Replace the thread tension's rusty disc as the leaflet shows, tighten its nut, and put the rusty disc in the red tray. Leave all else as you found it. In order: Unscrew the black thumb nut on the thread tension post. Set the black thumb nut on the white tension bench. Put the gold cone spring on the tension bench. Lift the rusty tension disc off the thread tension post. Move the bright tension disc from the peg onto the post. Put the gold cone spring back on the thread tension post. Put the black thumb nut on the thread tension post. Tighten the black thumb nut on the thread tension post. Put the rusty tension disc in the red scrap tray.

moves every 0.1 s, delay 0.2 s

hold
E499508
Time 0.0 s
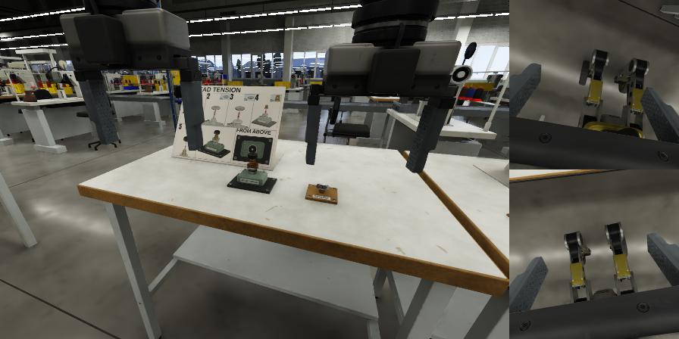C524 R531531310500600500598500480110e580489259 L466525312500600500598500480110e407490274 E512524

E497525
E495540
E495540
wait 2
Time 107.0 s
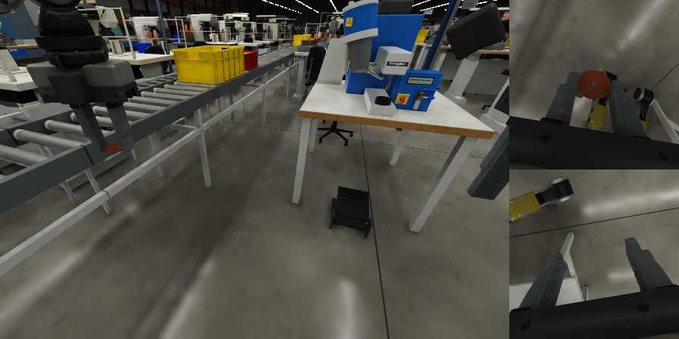C534 R554542281500600500529500596066e607491232 L439548327500600500600500503034e390506276 E511533

B517500482
B523500476
B528499470
L501500501 B533499464
R501500500 B537499459
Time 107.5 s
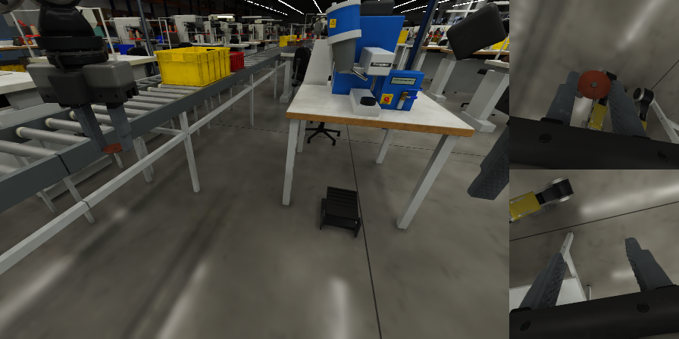C534 R554541281500600500529500596066e607491232 L439548327500600500600500503034e390506276 E511533

B541498455
B546498450
R501501500 B550497445
L501501501 B553497441
B557497437
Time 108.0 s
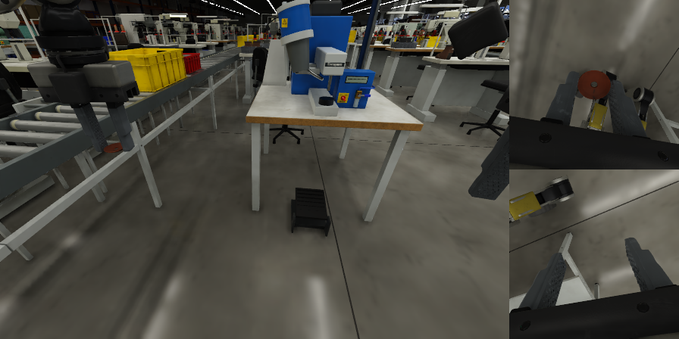C534 R554541281500600500529500596066e606491232 L439548327500600500600500503034e388506271 E511533

B560497434
B563496431
B565495428
B568495425
B570495423
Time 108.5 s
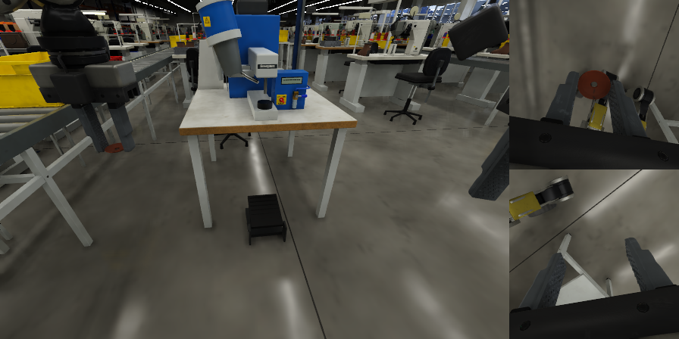C534 R554542281500600500529500596066e607491232 L439548327500600500600500503034e390506276 E511533

B571495421
B571495420
B572494420
B573494420
R501500500 B573495420
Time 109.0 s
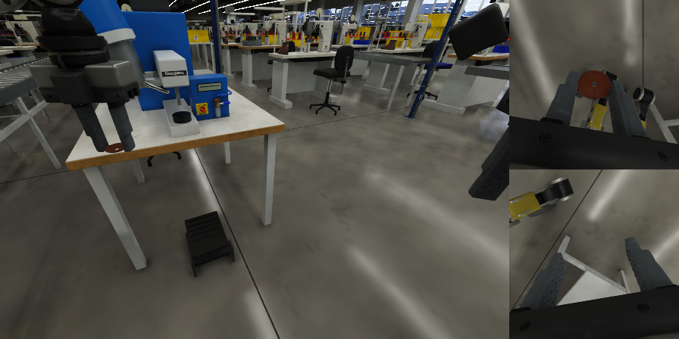C534 R554542281500600500529500596066e607491232 L439548327500600500600500503034e390506276 E511533

B572495421
B570495422
B569495423
B568495425
B566496427
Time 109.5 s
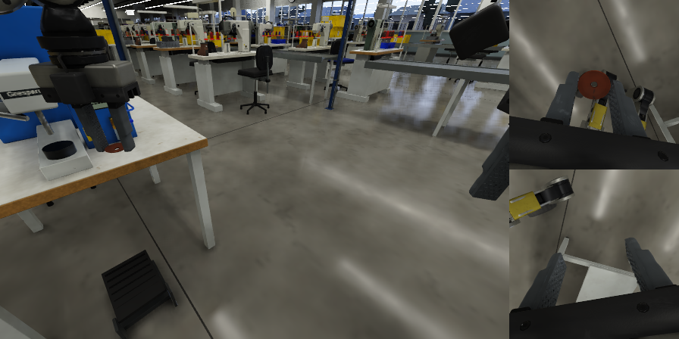C534 R554542281500600500529500596066e607491232 L439548327500600500600500503034e390506276 E511533

B563496430
B560496433
B557496437
B554497440
B550498444
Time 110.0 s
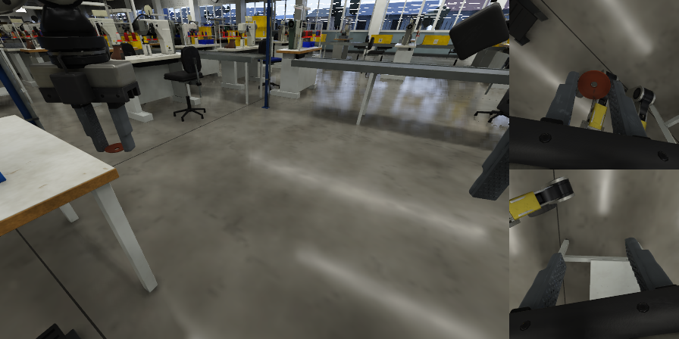C534 R554542281500600500529500596066e607491232 L439548327500600500600500503034e390506276 E511533

B546498449
B542498454
B538499459
B533499464
R499500500 L499500499 B527499469
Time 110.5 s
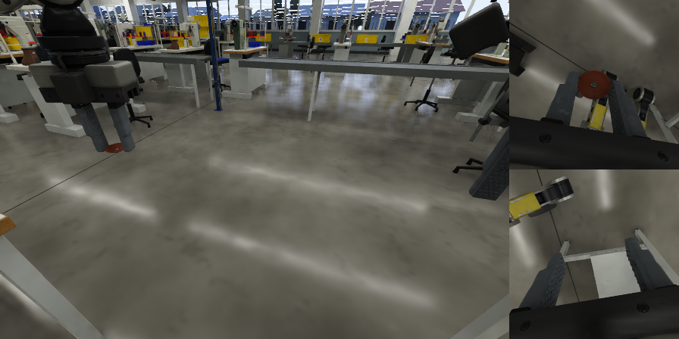C534 R554542281500600500529500596066e607491232 L439548327500600500600500503034e390506276 E511533

B522500475
L499499499 B517500481
B513500487
B507500492
B503500496
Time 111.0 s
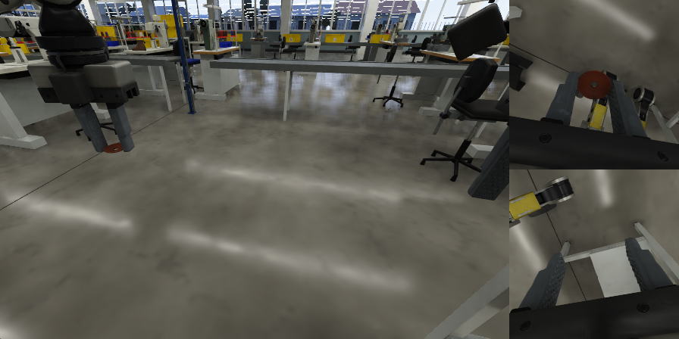C534 R554542281500600500529500596066e607491232 L439548327500600500600500503034e390506276 E511533

B502500492
B504500483
R500500501 B507500472
R500500500 B510500462
B513499452
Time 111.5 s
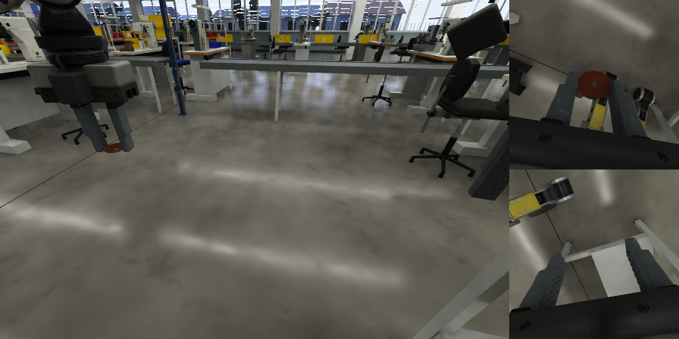C534 R554542281500600500529500596066e607491232 L439548327500600500600500503034e390506276 E511533

L501500501 B515499444
R501500500 B516499438
B518499432
B519499427
B520499424
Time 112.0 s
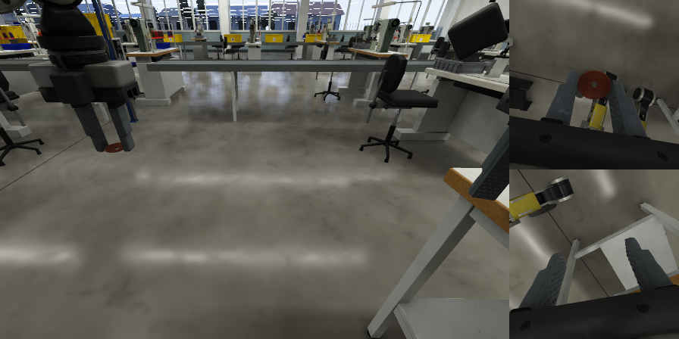C534 R554541281500600500529500596066e607491232 L439548327500600500600500503034e390506276 E511533

B520499423
L501500500 B520498422
B519498423
B519499426
B518499430
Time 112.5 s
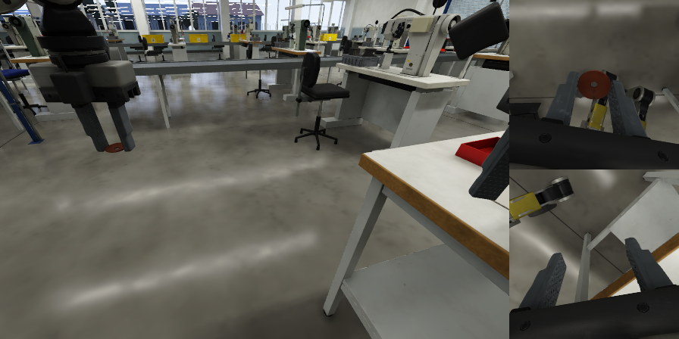C534 R554542281500600500529500596066e607491232 L439548327500600500600500503034e390506276 E511533

R500500500 L499500500 B517499435
B515499442
B513499449
B511499458
L499500499 B508500467
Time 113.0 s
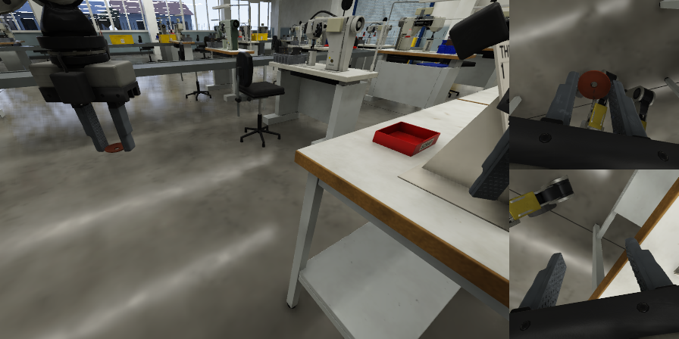C534 R554542281500600500529500596066e607491232 L439548327500600500600500503034e390506276 E511533

R499500500 B506500477
B503500487
hold
hold
hold
